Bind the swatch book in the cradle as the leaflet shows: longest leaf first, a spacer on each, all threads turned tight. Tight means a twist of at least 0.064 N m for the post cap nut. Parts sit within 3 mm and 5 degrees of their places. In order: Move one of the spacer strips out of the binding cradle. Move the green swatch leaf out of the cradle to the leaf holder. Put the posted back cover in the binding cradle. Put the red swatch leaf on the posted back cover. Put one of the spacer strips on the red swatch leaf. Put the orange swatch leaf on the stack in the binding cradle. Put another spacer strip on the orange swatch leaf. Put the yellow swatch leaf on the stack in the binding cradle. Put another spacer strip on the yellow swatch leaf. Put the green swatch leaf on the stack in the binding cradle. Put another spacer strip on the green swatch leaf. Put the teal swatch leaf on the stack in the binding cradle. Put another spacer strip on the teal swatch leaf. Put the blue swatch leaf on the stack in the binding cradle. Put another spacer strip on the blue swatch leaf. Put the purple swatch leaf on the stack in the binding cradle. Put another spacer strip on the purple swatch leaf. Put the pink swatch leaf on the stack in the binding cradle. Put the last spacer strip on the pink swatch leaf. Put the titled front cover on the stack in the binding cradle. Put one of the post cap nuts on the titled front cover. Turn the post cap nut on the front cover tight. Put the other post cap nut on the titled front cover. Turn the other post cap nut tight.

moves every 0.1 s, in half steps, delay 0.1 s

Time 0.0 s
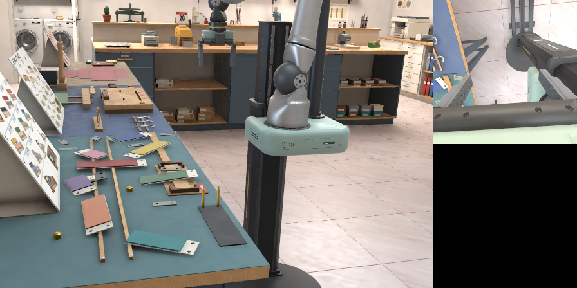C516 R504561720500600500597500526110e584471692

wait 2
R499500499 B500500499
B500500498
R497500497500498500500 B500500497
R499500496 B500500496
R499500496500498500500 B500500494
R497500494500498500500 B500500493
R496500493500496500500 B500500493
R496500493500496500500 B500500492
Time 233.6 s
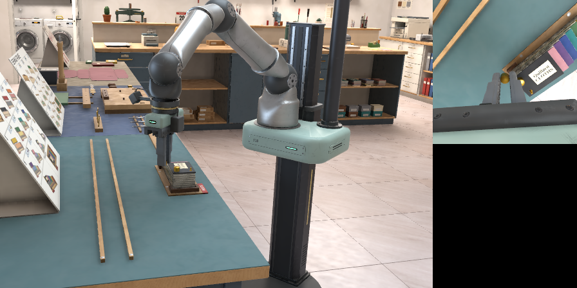C516 R473598540499600500533500595014e503511620

R546496519499414499500
R544498517500416500500
R540498516500422500500
R531498513501440499500
R521498509501462499500
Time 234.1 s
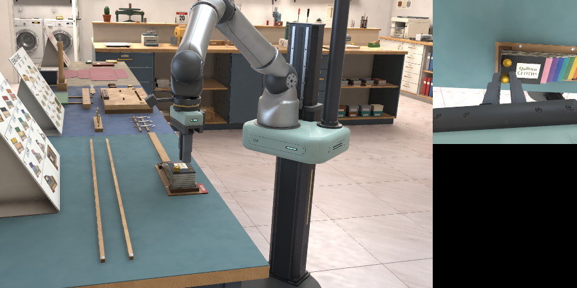C516 R486598545499600500455500589014e502505627

R509500503500482500500
R501500501
hold
hold
R500510500
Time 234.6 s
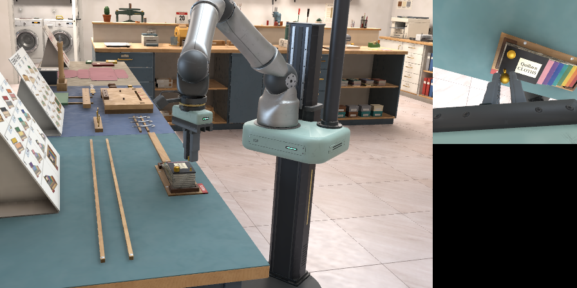C516 R488597546500600500439500580014e502504628

R500522500
R500524500
R500518500
R500514500
R500512500
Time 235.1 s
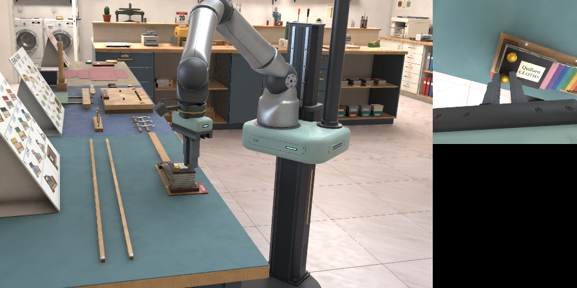C516 R488602546500600500439500580014e501506627

hold
hold
R499502499500550500500
R500504500500598500500
R500504500500616500500
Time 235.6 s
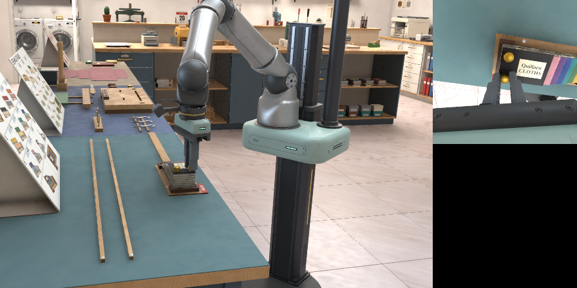C516 R489603546500600500462500592014e502506627

R500504500500618500500
R500504500501618501500e525490485
R499504501501618501500
R499504501500618500500
R499504501500618500500
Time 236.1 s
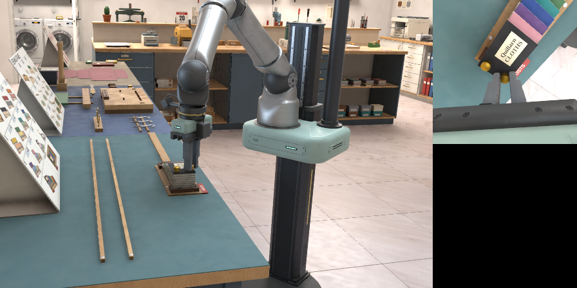C516 R489603546500600500566500575014e510502623

R499504501500618500500
R499504501500618500500
R499504501500618500500
R499504501501618501500
R500504500501618501500
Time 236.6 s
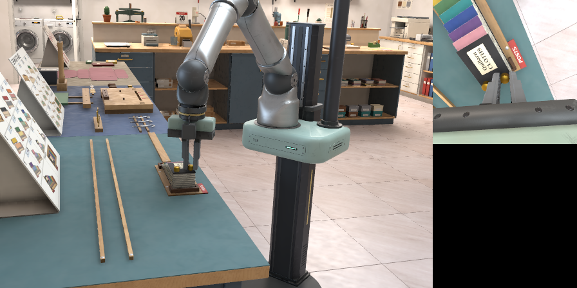C516 R488603546500600499597500474014e518500618

R500504500500618500500
R500504500500618500500
R500504500500618500500
R500504500500618500500
R500502500500618500500
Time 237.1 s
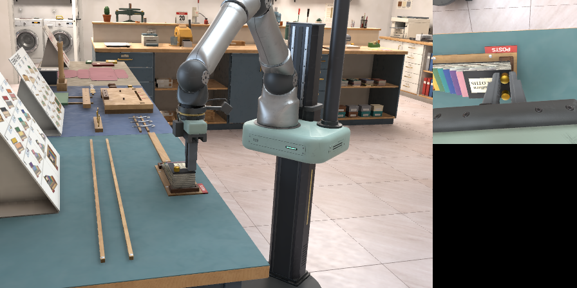C516 R488603546500600500519500402014e527499614

R500502500500618500500
R500504500500618500500
R500504500500616500500
R500502500500616503500
R500502500501618501500
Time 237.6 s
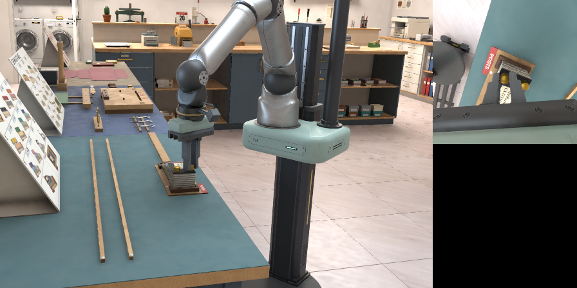C516 R488603546500600500420500440014e536500609

R500502500500608500500
R499502499499566501500
R499502499500524503500
R499502499500504500500
hold
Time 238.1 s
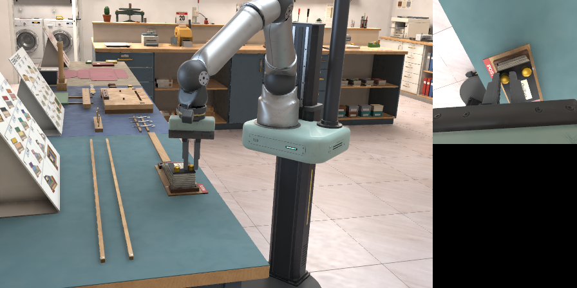C516 R489603546500600500400500500014e542502605

hold
hold
hold
R500500500500500500500
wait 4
R500500500500500500510
R500500500500500500507
hold
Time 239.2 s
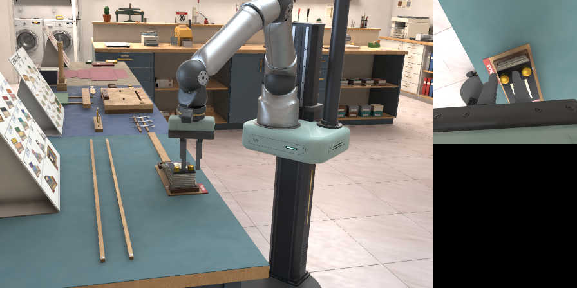C516 R488603546500600500400500500023e542502605

hold
R500502500500474500500
R499502499500428500500
R497502500500400500500
R500500500500392500500
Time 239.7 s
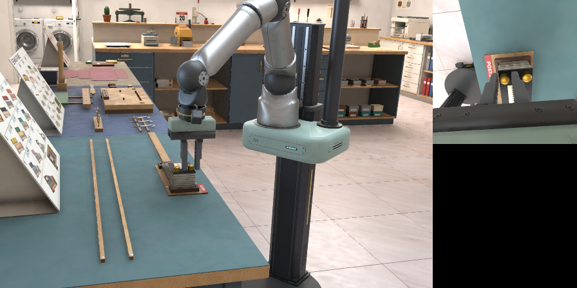C516 R488604546500600500406500465021e540502606

R501500501500390500500
R500500500500390500500
R500500500500390500500
R500500500501390499500
R500500500501390499500
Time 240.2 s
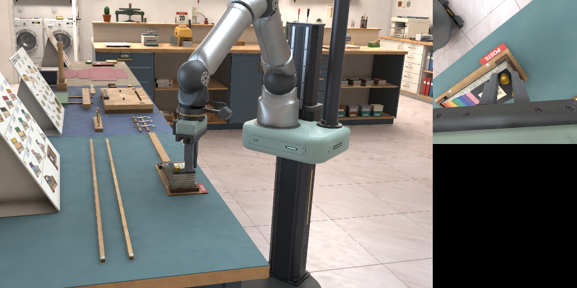C516 R489604546500600500484500401021e532500611

R500502500500390500500
R500500500500390500500
R499500501501392499500
R499500501501392499500
R500500500500390500500
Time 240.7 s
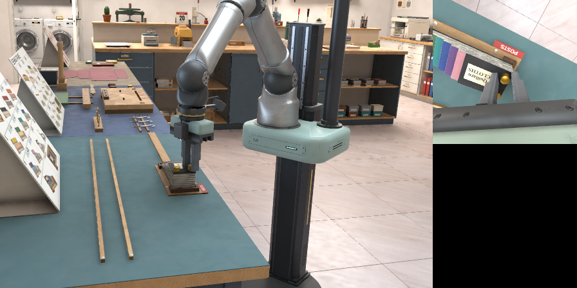C516 R488604546500600500577500437021e524499615

R500500500500390500500
R500502500500392500500
R500502500500392500500
R500500500501390499500
R500500500501390499500
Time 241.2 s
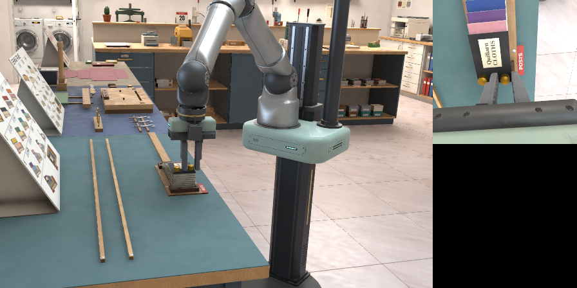C516 R488604546500600500594500535021e516500619

R500500500500390500500
R500500500500390500500
R500500500500390500500
R500500500499392499500
R500500500500392497500
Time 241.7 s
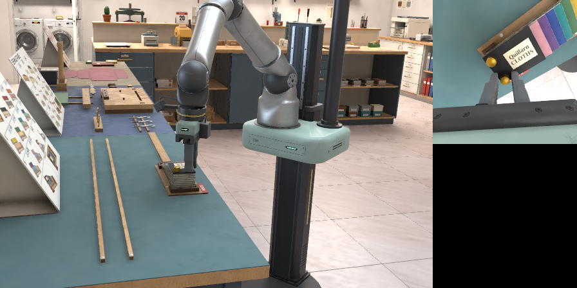C516 R488604546499600500515500599021e508503623

R500502500500416500500
R500500500500460500500
R503498500500490500500
hold
hold
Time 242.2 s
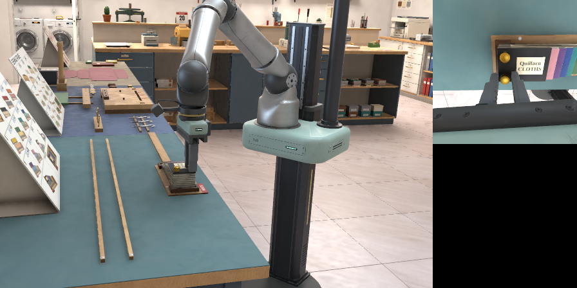C516 R488604546500600500467500594021e503505626

R500500500500500500489
hold
hold
hold
R500502500500528500495
R500502500500574500500
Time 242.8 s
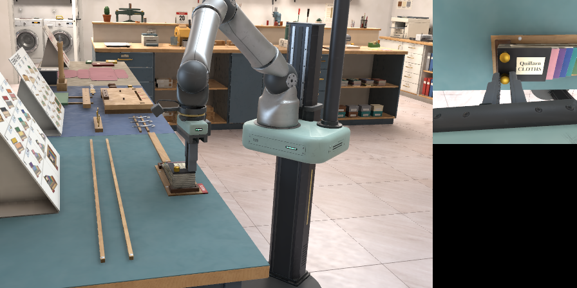C516 R488604546500600500470500595014e503505626

R500502500500606500500
R500502500500616500500
R500502500500616500500
R500502500501616501500
R500502500501618501500
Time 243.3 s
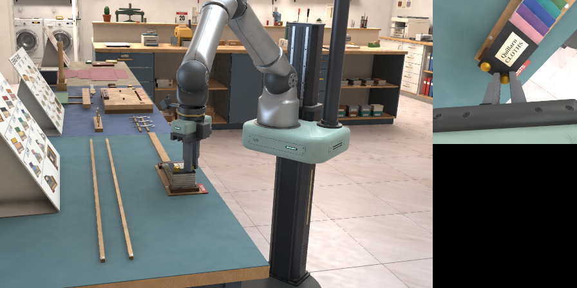C516 R489604546500600500565500576014e511502622

R500502500500618500500e525494488
R500502500500616500500
R500502500500616500500
R500502500500616500500
R500502500500618500500
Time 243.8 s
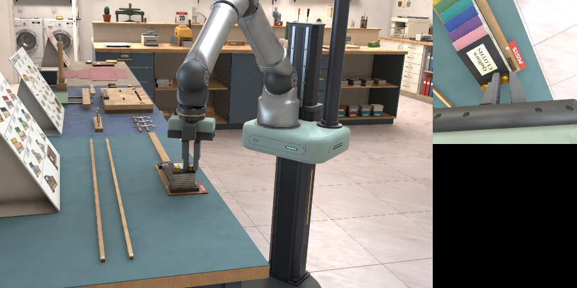C516 R489604546500600500597500475014e519500618

R500502500501618501500
R500502500501616501500
R500502500500616500500
R500502500500616500500
R500502500501616501500
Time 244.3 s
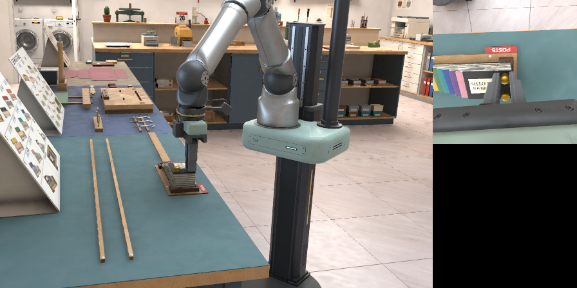C516 R489604546500600500520500402014e527499613

R500502500501616501500
R500502500499616501500
R500502500499618501500
R500502500500616500500
R499502499500616500500
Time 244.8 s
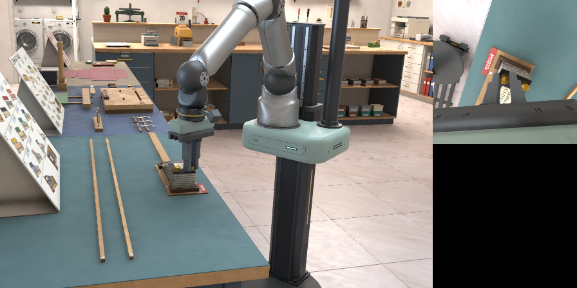C516 R489604546500600500421500439014e536501609

R500502500501616501500
R500502500501616501500
R500502500500590500500
R499502499500544500500
hold
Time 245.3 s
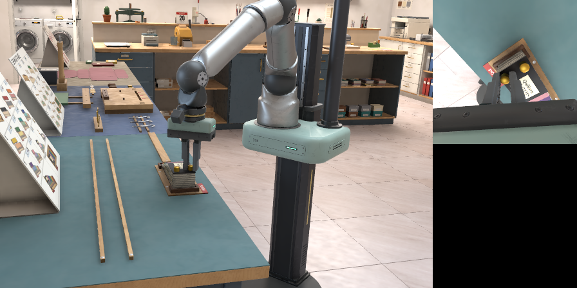C516 R489604546500600500404500530014e544504604

hold
hold
hold
R500500500499498501510
R500500500499498501507
hold
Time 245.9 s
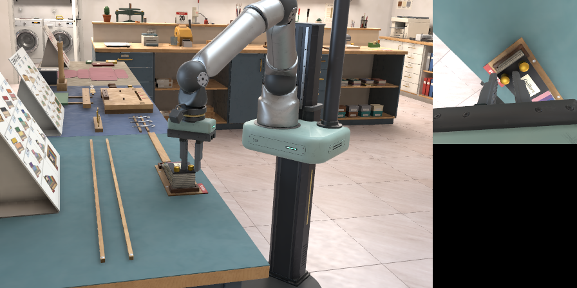C516 R489604546500600500405500531024e544504604

hold
R499502501500486500500
R499500501500442500500
R499500499501402499500
R499500499500386500500
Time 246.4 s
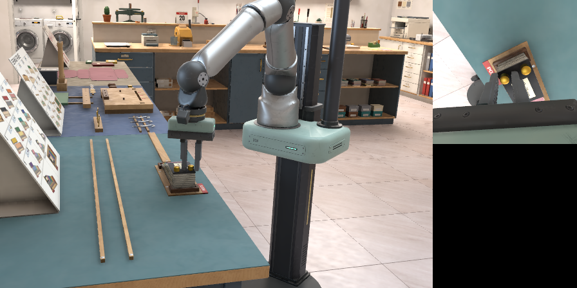C516 R488604546500600500400500501021e543503605

R500500500500386500500
R501498501500386500500
R501500499500386500500
R500500500500384500500
R500500500501384499500
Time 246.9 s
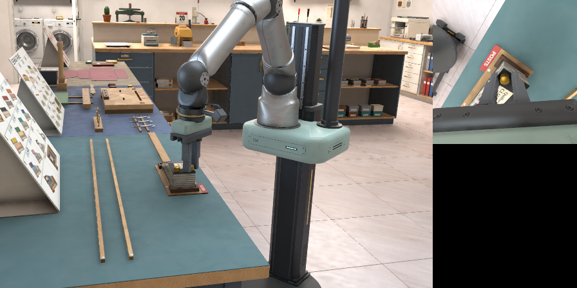C516 R488604546500600500453500412021e535500609

R500500500501386499500
R500500500500386500500
R500500500500386500500
R500500500501386499500
R500500500501384499500
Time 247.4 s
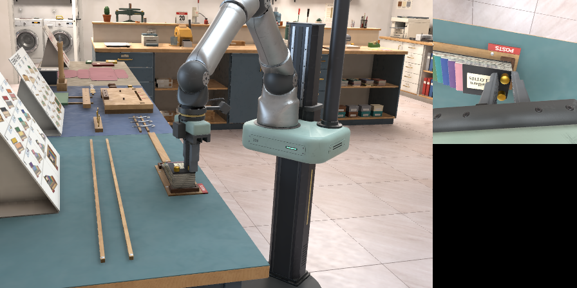C516 R488604546500600500558500418021e526499614

R500500500500386500500
R500500500500386500500
R500500500500384500500
R500500500501386499500
R501500501501386499500
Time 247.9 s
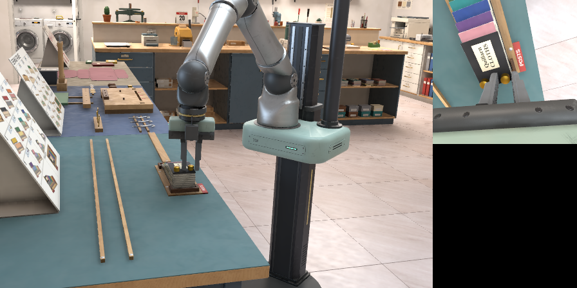C516 R488604546500600500599500515021e518500618

R500500500499386499500
R500500500499386499500
R500500500500386500500e462514517
R500500500500384500500
R499500501500384500500
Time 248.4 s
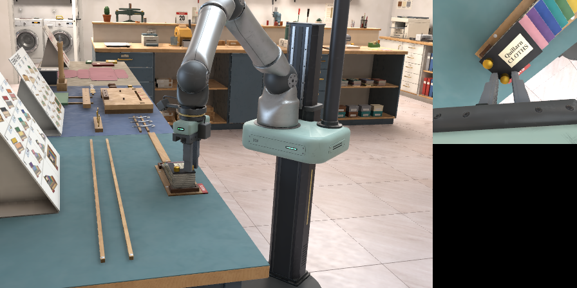C516 R489604546500600500532500595021e509503623

R500502500500400500500
R501502499500444500500
R500500500
hold
hold
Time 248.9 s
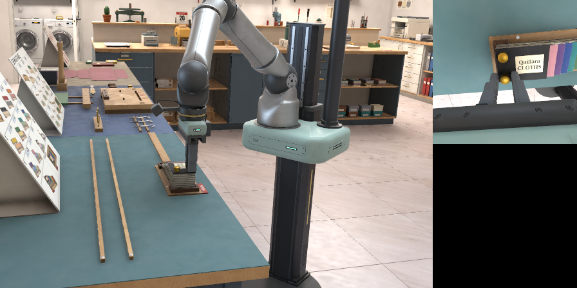C516 R488604546500600500475500597021e503505625

R500500500500500500489
hold
hold
hold
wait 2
R500500500500514500495
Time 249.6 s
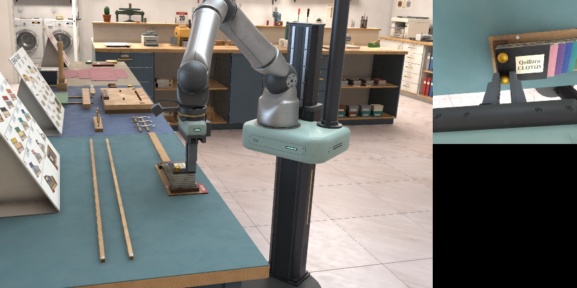C516 R488604546500600500475500597014e503505625

R500500500500560500500
R500500500500600500500
R500500500500614500500
R500500500500616500500
R500500500500616500500
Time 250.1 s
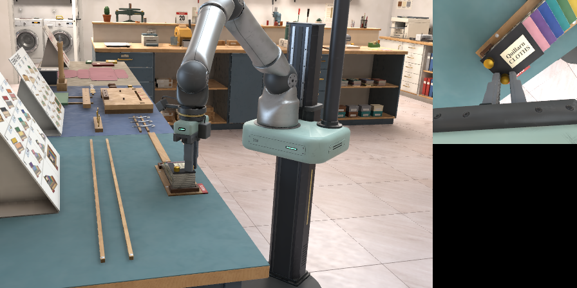C516 R488604546500600500547500588014e508503623

R500500500500616500500
R500500500500616500500
R500500500501616501500
R500500500501618501500
R499500499500618500500
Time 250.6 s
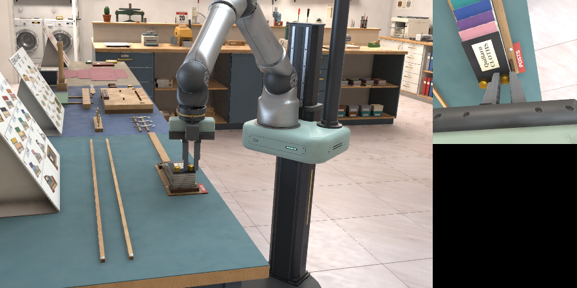C516 R489604546500600500600500496014e517500619

R499500499499616501500
R500500500500616503500
R500500500501616501500
R500500500500616500500
R500500500499616501500
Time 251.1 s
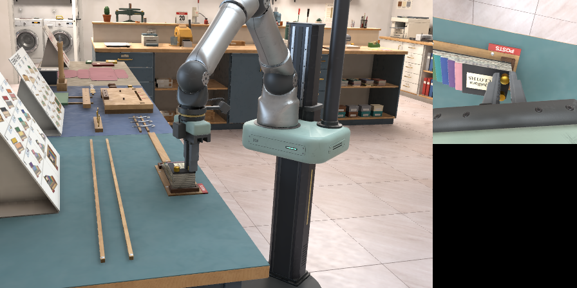C516 R489604546500600500540500409014e526500614

R500500500500616500500
R500500500500616500500
R500500500501618501500
R500500500501618501500
R500500500499616501500
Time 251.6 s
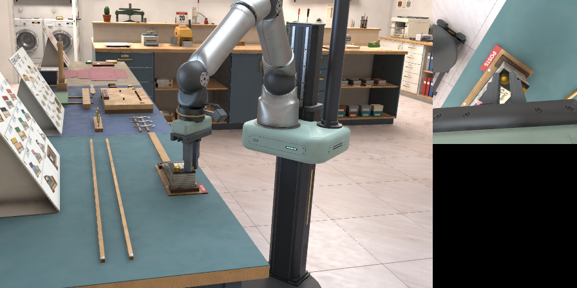C516 R489604546500600500435500424014e535501609

R499500501499616501500
R499500501500616500500
R499500499500616500500
R499500499501602501500
R500500500501558501500
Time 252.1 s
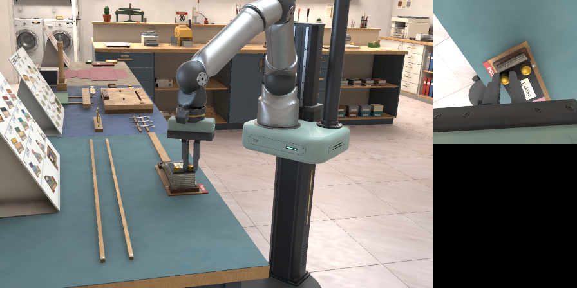C516 R488604546500600500403500523014e543503604

hold
hold
hold
R500500500500500500510
R500500500500500500507
hold
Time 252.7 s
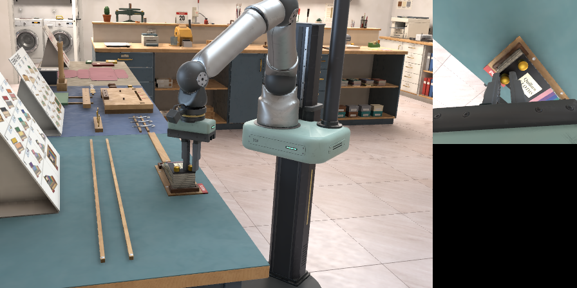C516 R488604546500600500407500538022e545504603

R500500500500470500500
R500500500500424500500
R499500501500394500500
R500500500500386500500
R500500500500388500500
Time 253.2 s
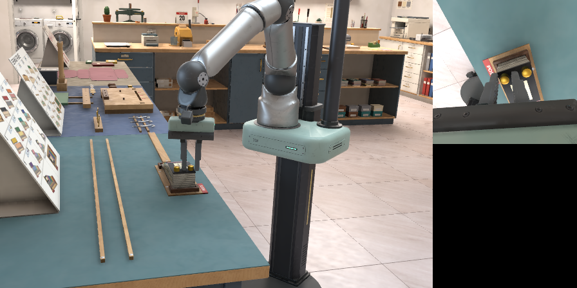C516 R488604546500600500401500490021e541503605

R500500500500388500500
R500500500501386499500
R500500500501388499500
R500500500500388500500
R500500500499386499500
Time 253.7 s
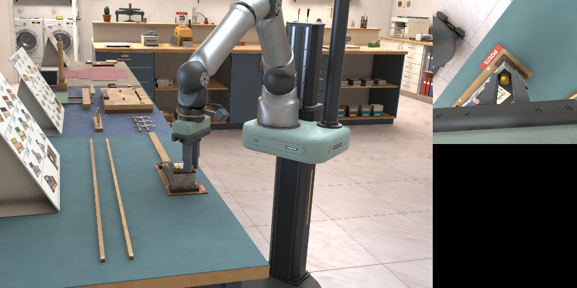C516 R489604546500600500462500407021e533500610

R500500500501386499500
R499500501500388500500
R500500500500388500500
R500500500501386499500
R500500500501386499500e462502519
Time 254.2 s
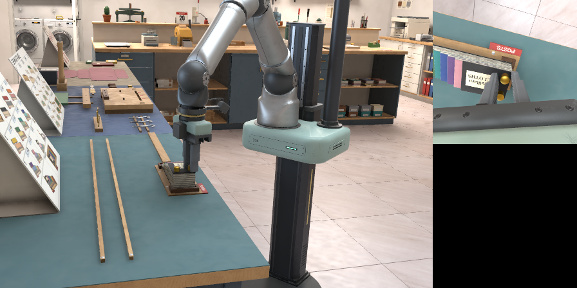C516 R488604546499600500564500423021e525499615

R500500500500388500500
R500500500500388500500
R501500499501386499500
R499500501501386499500
R499500501500388500500
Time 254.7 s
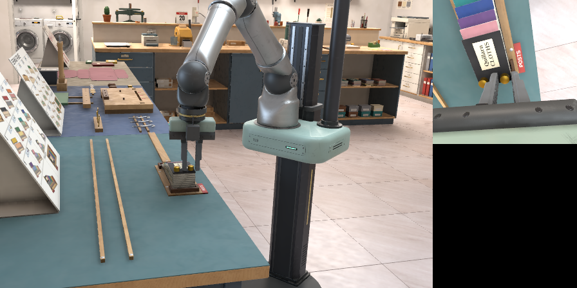C516 R489604546500600500598500521021e516501619

R500500500499388499500
R500500500499386499500
R500500500500386500500
R501500499500388500500
R500500500500418500500
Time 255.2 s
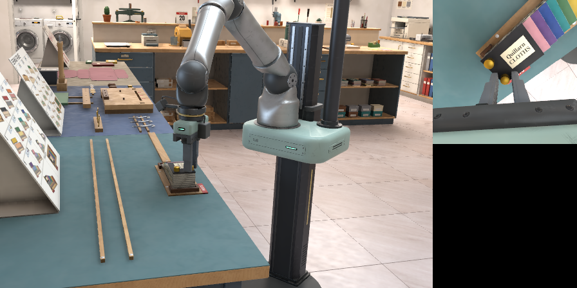C516 R488604546500600500527500596021e508503623

R499500501500464500500
hold
R500500500500500500500
R500500500500500500489
hold
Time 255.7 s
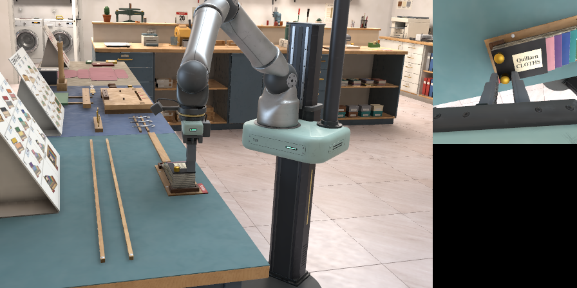C516 R488604546500600500490500599021e505504625

hold
hold
hold
R500500500500532500496
R500500500500580500505
R500500500500608500500
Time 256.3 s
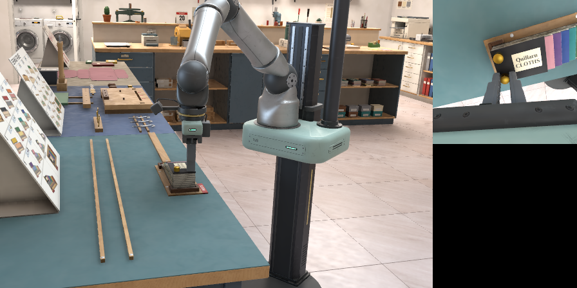C516 R488604546500600500499500600014e506504624

R500500500500614500500
R500500500500616500500
R500500500501616501500
R500500500501616501500
R500500500499616501500
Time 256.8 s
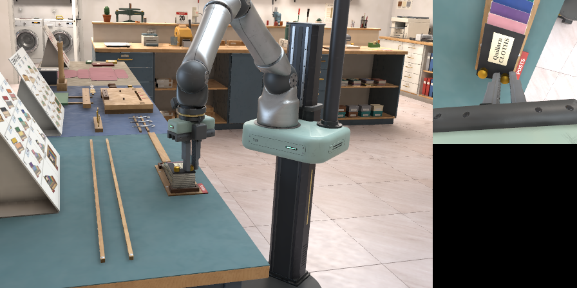C516 R488604546500600500588500548014e514501620

R500500500499616501500
R500500500500616500500
R500500500500616500500
R500500500500616500500
R499500499500616500500
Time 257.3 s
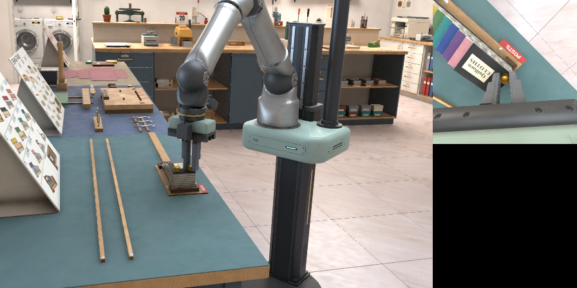C516 R489604546500600500582500443014e523499616

R499500499500616500500
R500500500501616501500
R500502500501616501500
R500502500500616500500
R500500500499618501500e524504487
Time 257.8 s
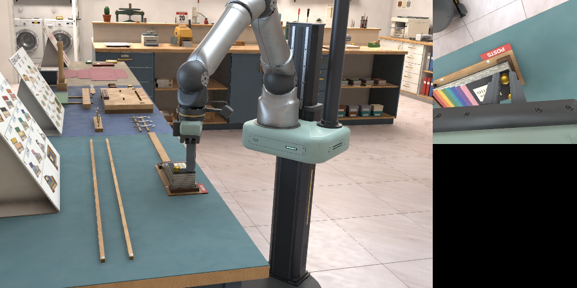C516 R489604546500600500485500401014e532500611

R500500500500616503500
R499500501500616500500
R500500500500616500500
R500500500500616500500
R500500500500616503500
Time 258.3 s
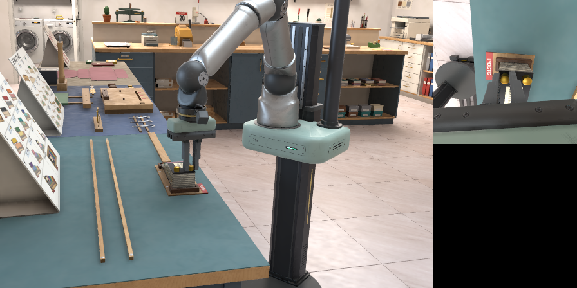C516 R489604546500600500405500470014e539502607

R500500500501616501500
R500500500500586500500
R499500499500538500500
hold
hold
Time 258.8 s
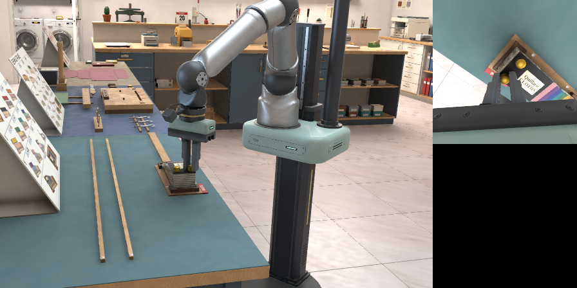C516 R489604546500600500414500551014e545505603

R500500500499498501510
R500500500499500501508
R500500500500500500500
hold
R499500501500498500500
